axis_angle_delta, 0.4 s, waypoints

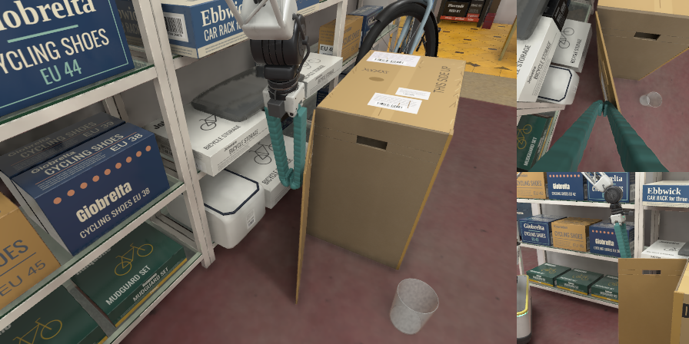R 554 856 601, 12 16 -98, 78 -62 -1, 0. Camera 386 185 1164, 8 78 -62, 99 -14 -4

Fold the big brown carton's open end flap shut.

position: 9.6 -3.4 0.0; rotation: -0.82 0.54 -0.18 1.9; gripper: 0.1
